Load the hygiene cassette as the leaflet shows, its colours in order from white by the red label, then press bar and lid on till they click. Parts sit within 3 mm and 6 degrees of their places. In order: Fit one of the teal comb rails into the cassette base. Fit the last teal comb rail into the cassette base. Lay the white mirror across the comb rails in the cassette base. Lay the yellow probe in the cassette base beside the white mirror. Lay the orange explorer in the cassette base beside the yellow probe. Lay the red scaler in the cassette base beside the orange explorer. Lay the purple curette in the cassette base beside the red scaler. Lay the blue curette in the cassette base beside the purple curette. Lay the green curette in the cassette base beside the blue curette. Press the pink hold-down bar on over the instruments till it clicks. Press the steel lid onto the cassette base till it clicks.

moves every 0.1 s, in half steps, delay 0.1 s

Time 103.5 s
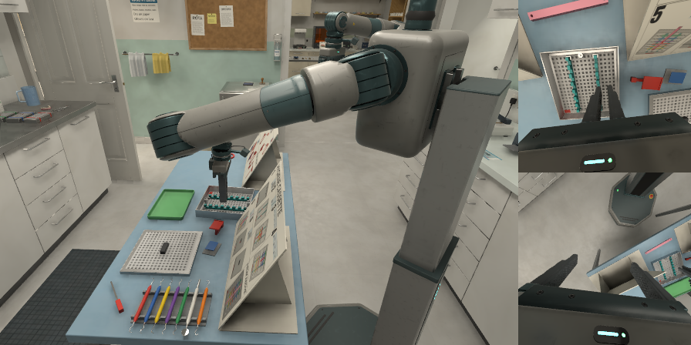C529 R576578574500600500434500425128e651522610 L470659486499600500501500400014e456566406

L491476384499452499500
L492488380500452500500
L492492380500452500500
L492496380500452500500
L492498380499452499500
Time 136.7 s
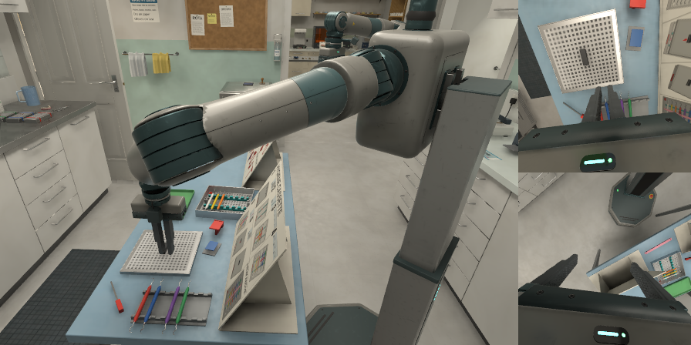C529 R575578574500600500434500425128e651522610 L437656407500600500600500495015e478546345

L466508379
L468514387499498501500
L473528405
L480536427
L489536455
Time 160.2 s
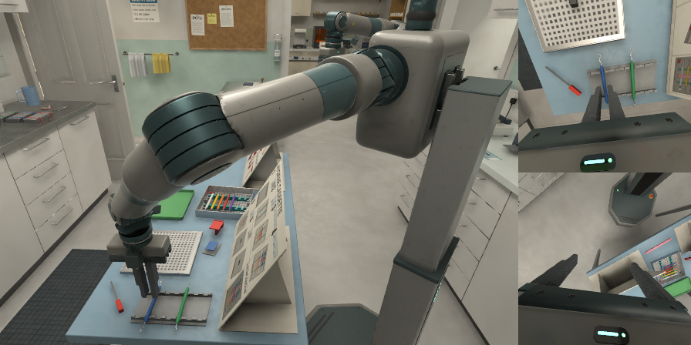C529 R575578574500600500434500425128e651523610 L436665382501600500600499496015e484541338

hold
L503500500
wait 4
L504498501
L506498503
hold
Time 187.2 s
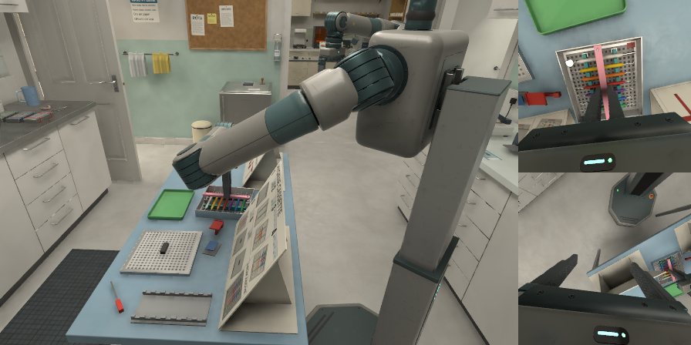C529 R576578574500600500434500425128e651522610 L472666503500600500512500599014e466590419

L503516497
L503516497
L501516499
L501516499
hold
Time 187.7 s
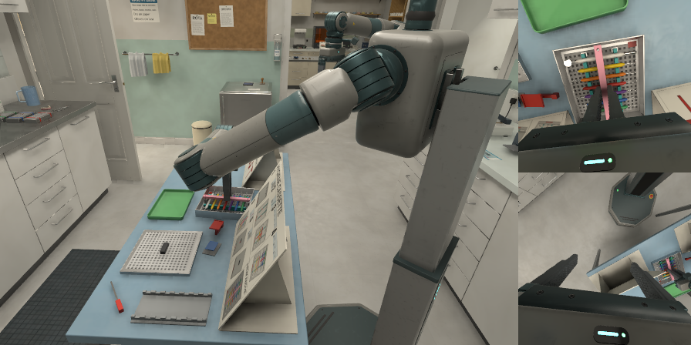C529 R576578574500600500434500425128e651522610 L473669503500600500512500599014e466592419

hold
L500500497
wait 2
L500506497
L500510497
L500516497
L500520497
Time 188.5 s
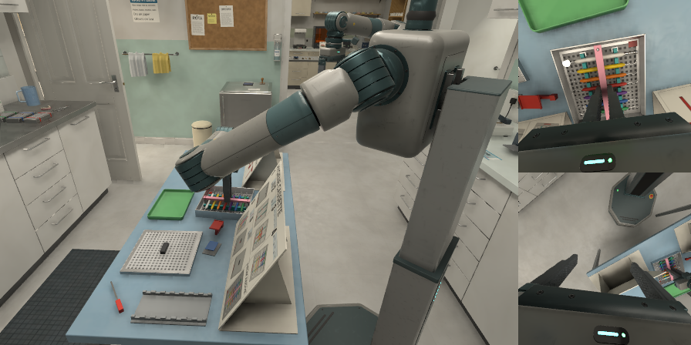C529 R576578574500600500434500425128e651522610 L473670503499600500512500599014e467592419

L500522497
hold
hold
L501518496
L501512496e499498501
L501504496
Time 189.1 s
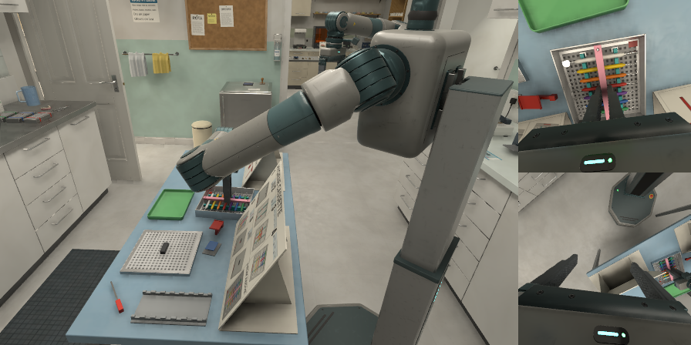C529 R576578574500600500434500425128e651523610 L473670503499600500512500599014e467592419

L501496496
L501492496
hold
hold
hold
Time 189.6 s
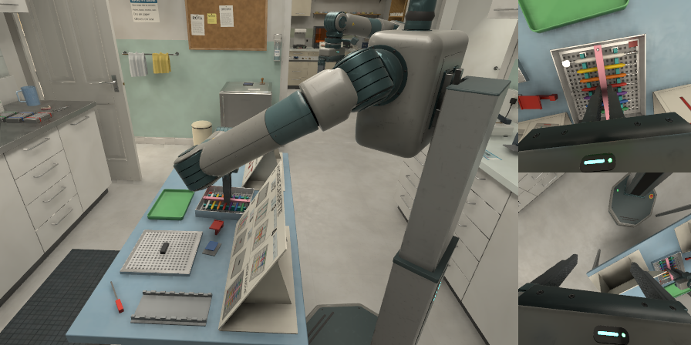C529 R575578574500600500434500425128e651522610 L472670503500600500512500599014e466592419

L501492499
hold
hold
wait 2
L501498499
L501500499
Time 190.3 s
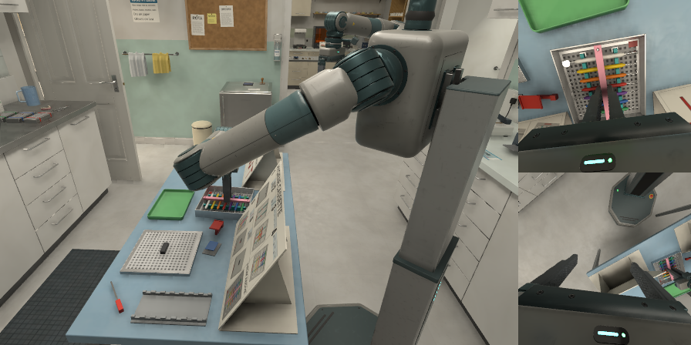C529 R575578574500600500434500425128e651522610 L472670503500600500512500599014e466591419

hold
L501500499500498500510
hold
hold
hold
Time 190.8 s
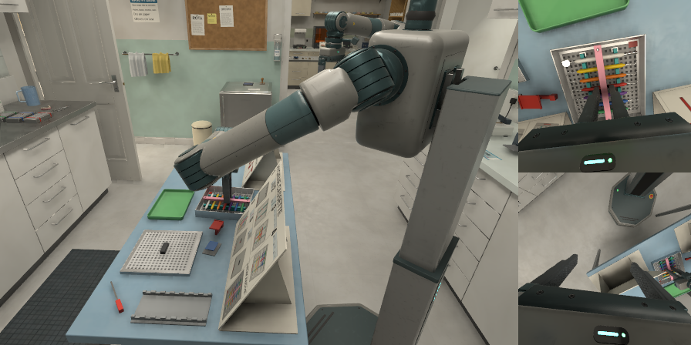C529 R576578574500600500434500425128e651522610 L472670503500600500511500599024e466592419

hold
hold
L500474494
L496450490500504500510
L484434473500516500500
L474436455500530500500
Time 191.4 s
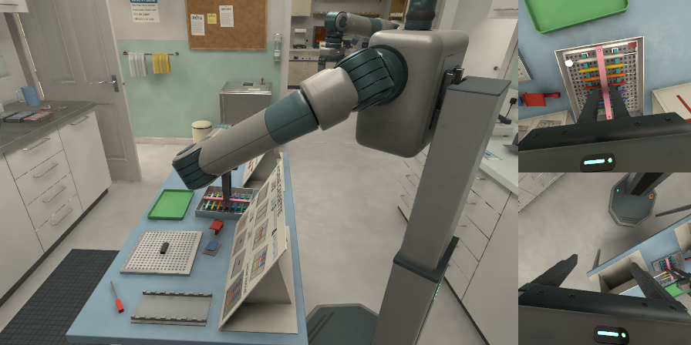C529 R576578574500600500434500425128e651522610 L472666503499600500512500599034e466590418

L463450438500540500500
L456462428499546499500
L452476421499548499500
L450484420499548499500
L450490420500548500500
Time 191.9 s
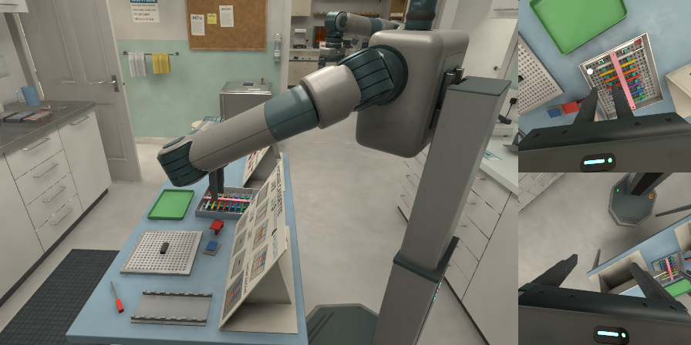C529 R576578574500600500434500425128e651522610 L464657489500600500541500591034e461581406

L450492420500548500500
L450496420500548500500
L450498420500548500500
L450498420500548500500
L452498418500548500500
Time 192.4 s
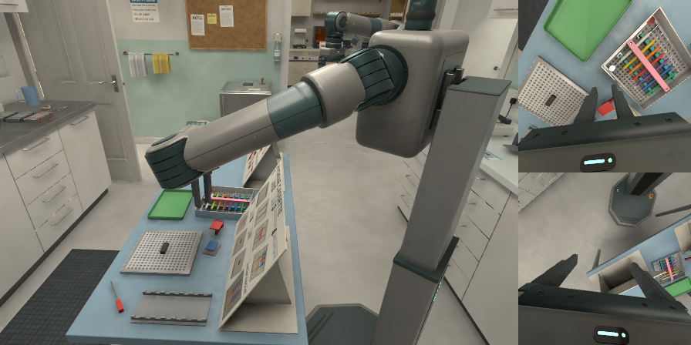C529 R576578574500600500434500425128e651522610 L453656473500600500570500571034e461574391

L450498420500548500500
L450498420500548500500
L450498420500548500500
L450500420500548500500
L452502418500548500500
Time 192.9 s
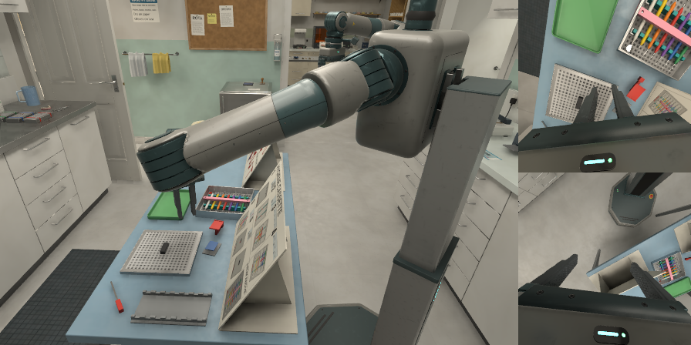C529 R575578574500600500434500425128e651522610 L442656456500600500591500542034e463567377

L450506420500548500500
L450510420500548500500
L452516424500546500500e510476467
L459526431500540500500e507486479
L467536445500530500500
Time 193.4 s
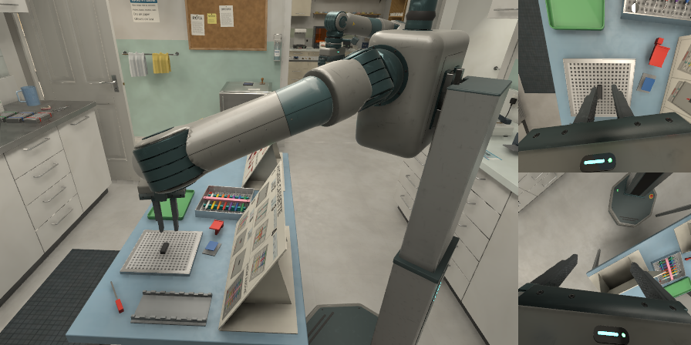C529 R575578574500600500434500425128e651522610 L432659439501600500600499509034e466562367

L481536465499518501500
L491528483
L499516496
L501508499
L503504500
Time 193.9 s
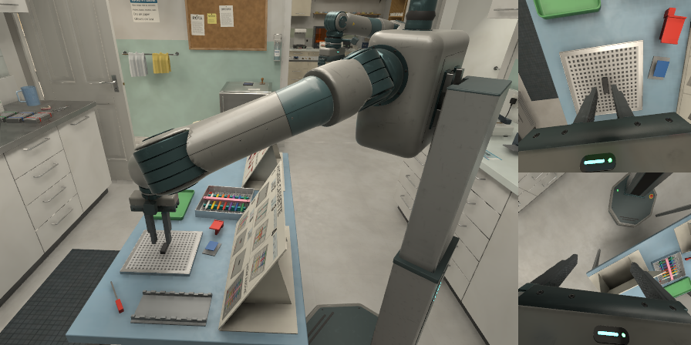C529 R575578574500600500434500425128e651522610 L428665433500600500600500498034e467562366

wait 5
L503496500
hold
L503496500
hold
hold
L504514501500502500500
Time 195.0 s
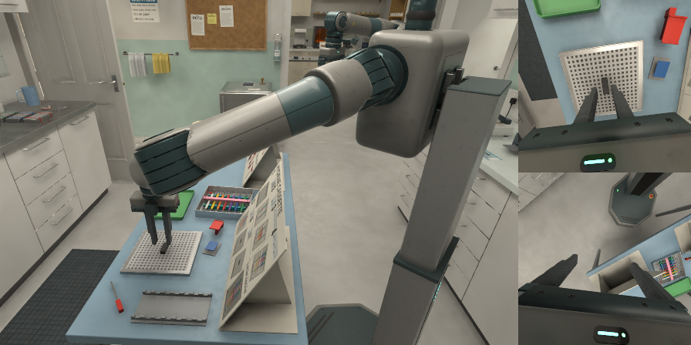C529 R575578574500600500434500425128e651522610 L428666433500600499600500499034e467563366

L507530504
L508538503
L506534503501502501500
L503524500
L503514500
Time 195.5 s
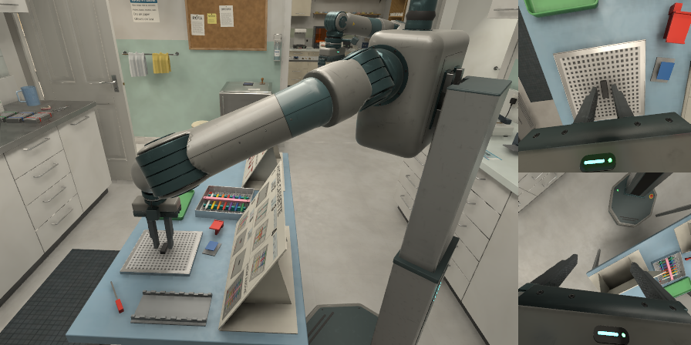C529 R575578574500600500434500425128e651522610 L429672434500600500600500497034e467566368

hold
L503500500
hold
L501498499500500500466
hold
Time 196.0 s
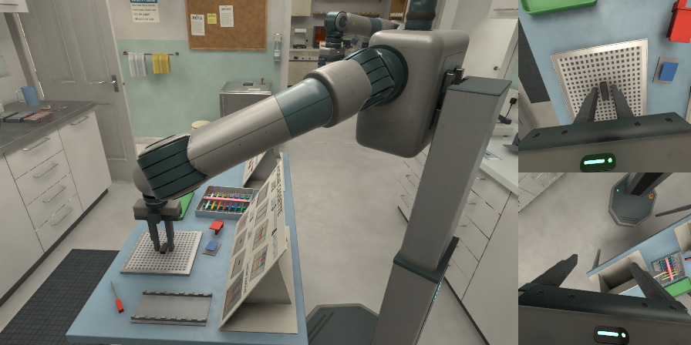C529 R575578574500600500434500425128e651522610 L429673434500600500600500497034e467566368

hold
hold
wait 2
L503476500
L503452500
L497426500
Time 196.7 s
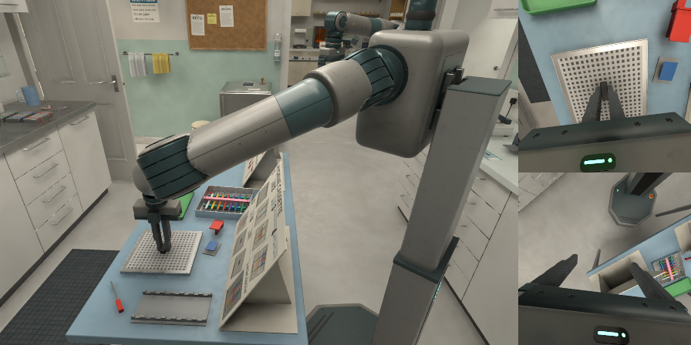C529 R575578574500600500434500425128e651522610 L429670434500600500600500497015e467565367

L487416501
L453420504
L419432507
L390456512
L378472517
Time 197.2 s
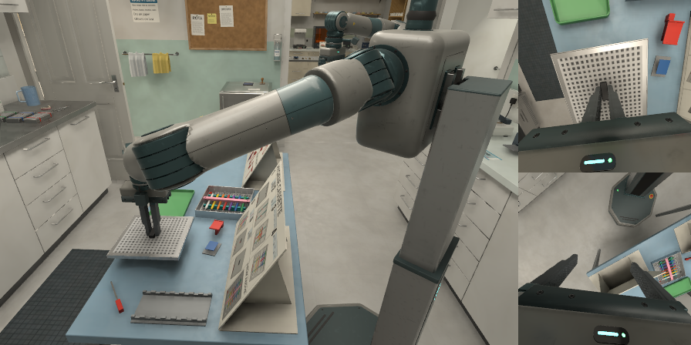C529 R576578574500600500434500425128e651522610 L420657435500600500600500497015e466561367

L391482539499502501500
L418480565500504503500
L473476589
L524472603500504503500
L567472606500504503500e487500544
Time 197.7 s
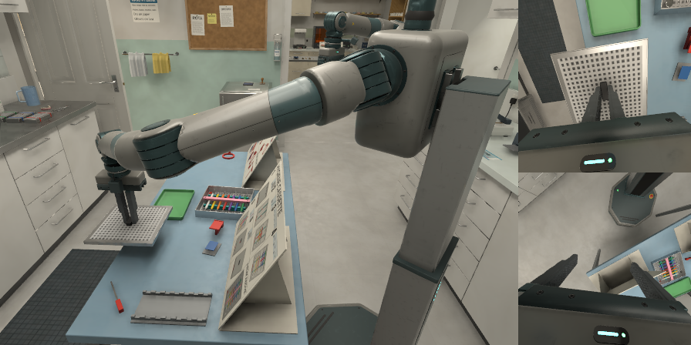C529 R575578574500600500434500425128e651522610 L403653448500600500600500495015e459564386

L588474601500504500500e490500538
L597476596500504500500e492502537
L599480596501504499500e492506542
L601484594501504499500
L599486593501504499500
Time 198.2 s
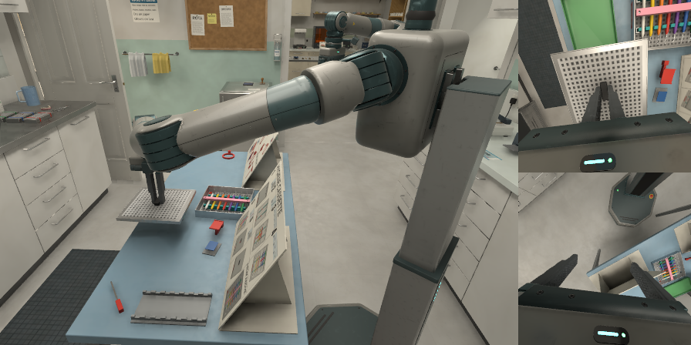C529 R575578574500600500434500425128e651522610 L422648469500600500600500492015e457564393

L601490594500504500500
L601500592500504500500
L597518587500504500500
L588536579501504499500
L567552561
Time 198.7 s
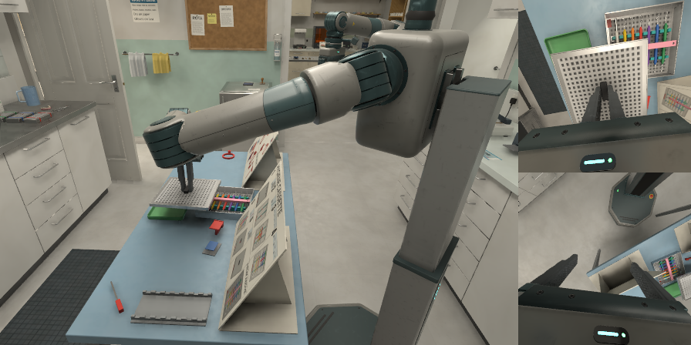C529 R576578574500600500434500425128e651522610 L442651489499600500599501490015e457570405

L545560539
L523550520
L511534506500500500500
L506518500
L503508500
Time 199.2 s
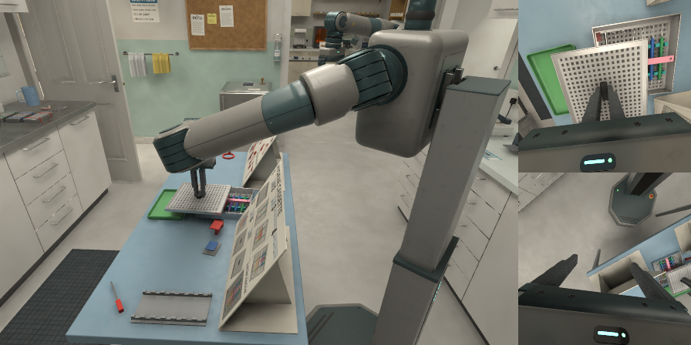C529 R575578574500600500434500425128e651522610 L448660494500600500599500489015e459575411

L501502499
hold
hold
hold
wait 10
L523496506501500499500
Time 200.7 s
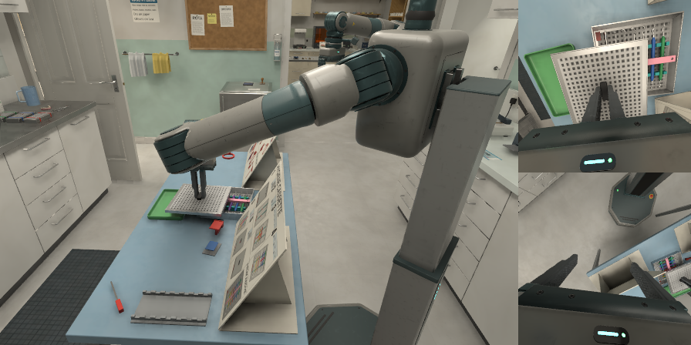C529 R575578574500600500434500425128e651522610 L448661494500600500599500489015e459576411

L545496514
L576496525503500497500
L598496532503502497500
L602498534503502497500
L592498529503502497500
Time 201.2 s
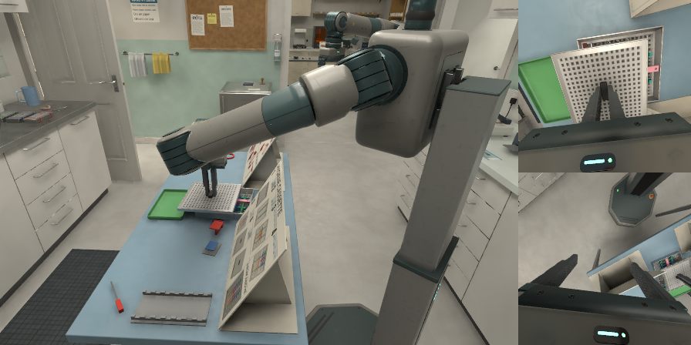C529 R576578574500600500434500425128e651522610 L462661499501600502599499489015e460579414

L562504520503500497500
L534510511503500497500
L514516503
L506516500
L506510500501500499500
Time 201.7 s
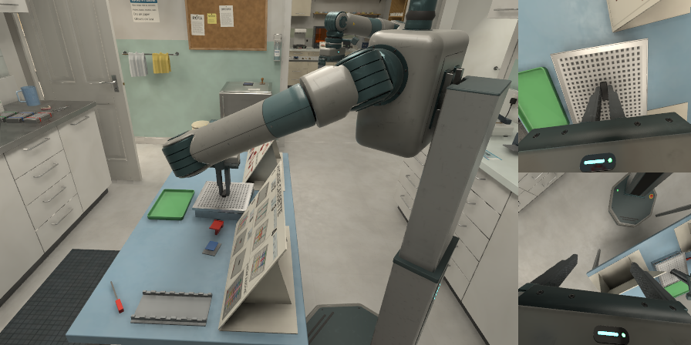C529 R575578574500600500434500425128e651522610 L470664502503600503599497488015e461582416

L508504503
L510500504
L509498506
L506500503499500501500
L504502501497500503500
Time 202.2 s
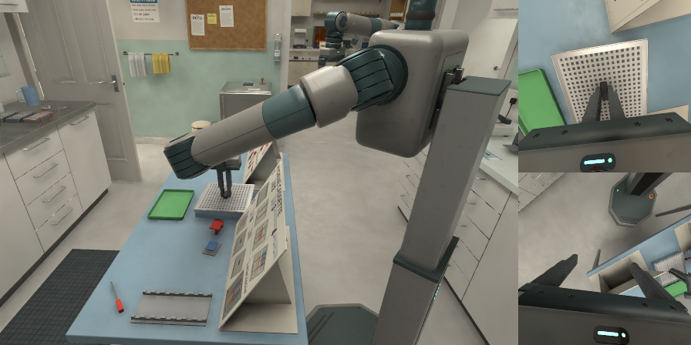C529 R576578574500600500434500425128e651522610 L471665503503600503599497488015e462583417

L506504500497500503500
L506506500497500503500
L504506499497500503500
L503506497
hold
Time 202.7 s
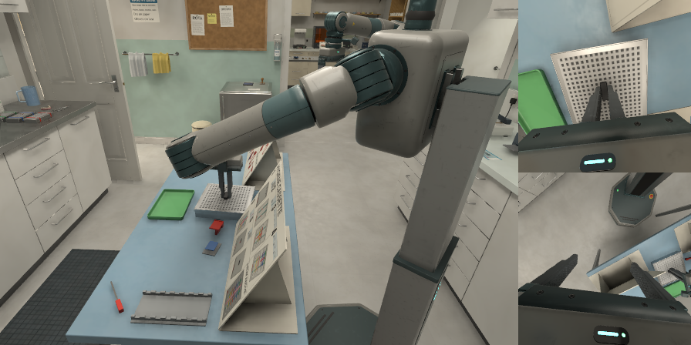C529 R575578574500600500434500425128e651522610 L471666503500600500599500488015e462583420

L503502497500500500500
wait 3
L500506497
L500512497
L499518496
L499524496
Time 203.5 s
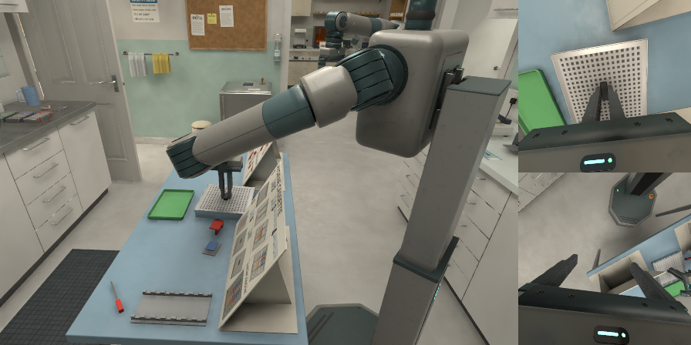C529 R576578574500600500434500425128e651522610 L471667503500600500599500488015e462584420

hold
L501524496
hold
L501520496
L501510496
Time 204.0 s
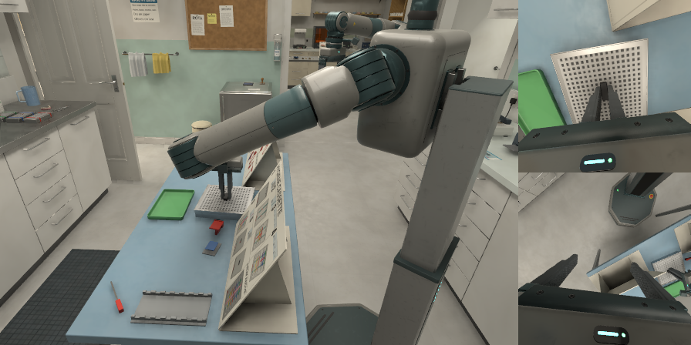C529 R576578574500600500434500425128e651522610 L471668503500600501599500489016e462584420

L501500496
L501494496
L501490496
L501488496
hold
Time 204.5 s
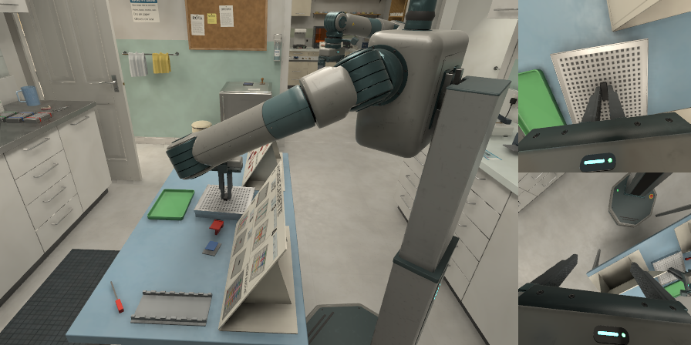C529 R575578574500600500434500425128e651522610 L471668503500600500599500489015e462584419

hold
hold
hold
hold
L500498500
L501500499
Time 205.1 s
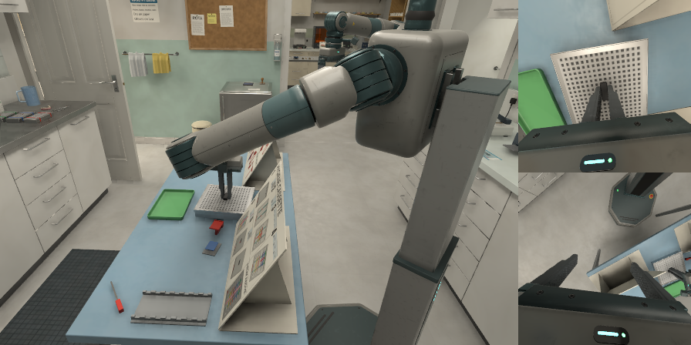C529 R575578574500600500434500425128e651522610 L471667503500600500599500488015e462584419

L501500499
L503498497500500500512
hold
hold
hold
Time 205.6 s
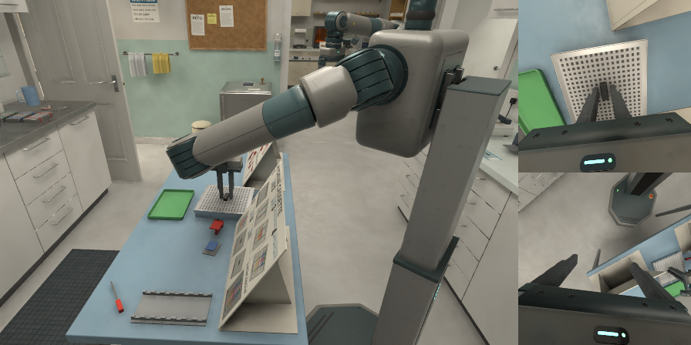C529 R576578574500600500434500425128e651522610 L471667503500600500599500488027e462584419

L500502497
hold
hold
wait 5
L500480497e493486504
L501458496
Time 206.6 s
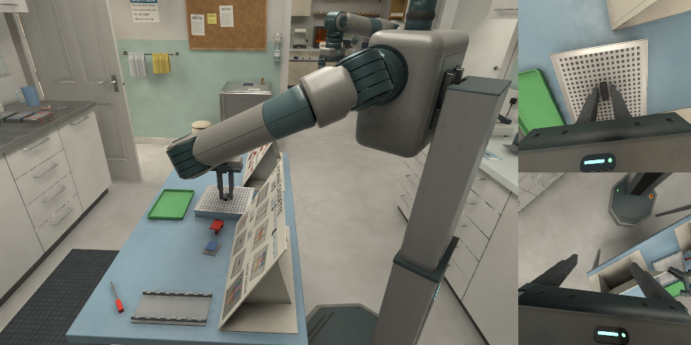C529 R576578574500600500434500425128e651522610 L471667503500600500599500488027e462584419

L504430496
L514412494500500500527
L528400489
L547396481499500499532
L561400473
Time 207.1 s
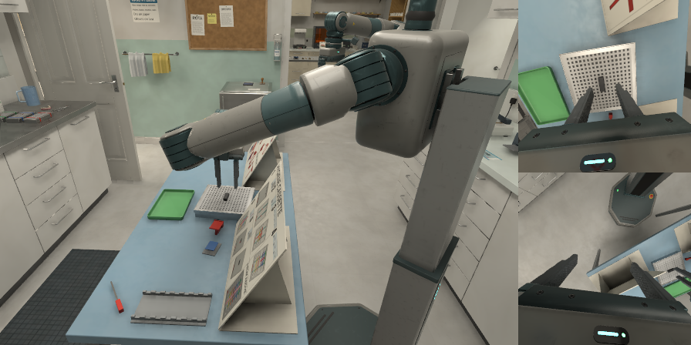C529 R576578574500600500434500425128e651522610 L475650502500600501599501488059e459576418

L569410470
L565430471
L554450477
L534470486
hold
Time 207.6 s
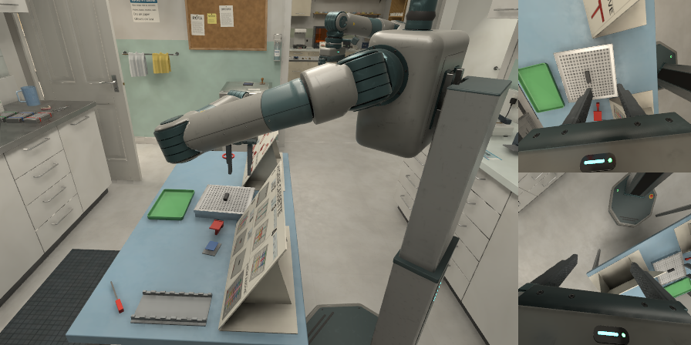C529 R576578574500600500434500425128e651522610 L487636497500600500599500489059e457572417

L507494496
hold
hold
hold
hold
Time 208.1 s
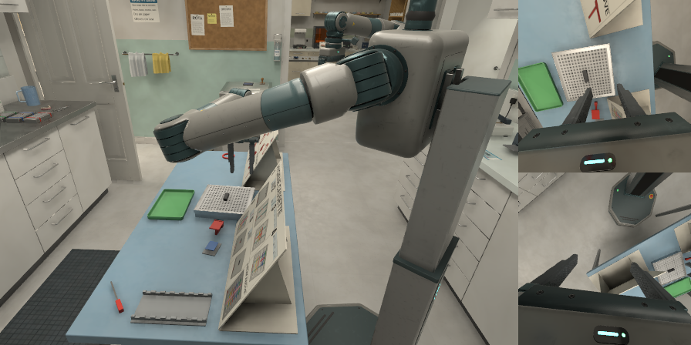C529 R576578574500600500434500425128e651522610 L487635497500600500599500489059e457571417

hold
hold
hold
hold
hold
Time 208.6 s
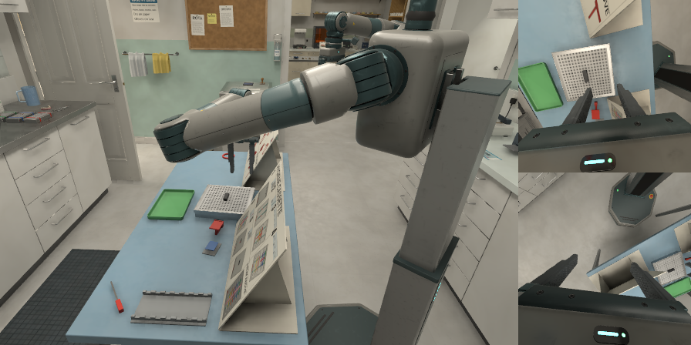C529 R576578574500600500434500425128e651522610 L487635497500600500599500489059e457571417

done
